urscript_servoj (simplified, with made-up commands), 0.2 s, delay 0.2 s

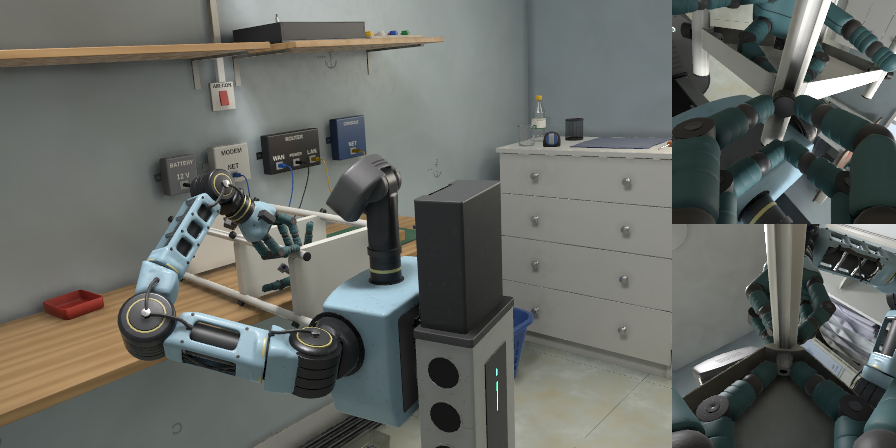R joints 16 37 -26 129 -6 48 -113, 315 -50 957, -20 67 72, 20 74 -64, 112, tips 18 -89 117, 19 89 118, -19 12 131, -19 -13 132. L joints 106 35 -57 105 -41 83 -4, 288 -11 995, -27 -67 -69, 6 -73 68, 10, tips 19 13 130, 19 -13 131, -19 -4 127, -19 5 128. Torso joints 392. Base. Camera -532 1007 1346, 55 -80 -23, -83 -55 -8
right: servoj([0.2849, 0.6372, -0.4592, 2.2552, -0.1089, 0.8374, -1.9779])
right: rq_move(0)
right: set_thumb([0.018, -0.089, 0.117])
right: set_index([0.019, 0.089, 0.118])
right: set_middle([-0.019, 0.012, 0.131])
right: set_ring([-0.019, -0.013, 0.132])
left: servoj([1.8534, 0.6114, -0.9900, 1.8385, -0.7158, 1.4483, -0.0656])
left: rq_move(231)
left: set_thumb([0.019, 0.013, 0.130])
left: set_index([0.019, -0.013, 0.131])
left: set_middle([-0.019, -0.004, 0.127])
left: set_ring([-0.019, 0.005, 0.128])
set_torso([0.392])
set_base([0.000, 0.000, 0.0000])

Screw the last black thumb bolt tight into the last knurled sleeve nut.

right: servoj([0.2819, 0.6397, -0.4557, 2.2551, -0.1071, 0.8417, -1.9773])
right: rq_move(64)
right: set_thumb([0.018, -0.047, 0.131])
right: set_index([0.019, 0.048, 0.131])
right: set_middle([-0.019, 0.012, 0.132])
right: set_ring([-0.019, -0.012, 0.131])
left: servoj([1.8529, 0.6124, -0.9885, 1.8400, -0.7161, 1.4487, -0.0692])
left: rq_move(210)
left: set_thumb([0.020, 0.018, 0.130])
left: set_index([0.019, -0.019, 0.131])
left: set_middle([-0.019, -0.010, 0.128])
left: set_ring([-0.019, 0.010, 0.128])
set_base([0.000, 0.000, -0.0001])
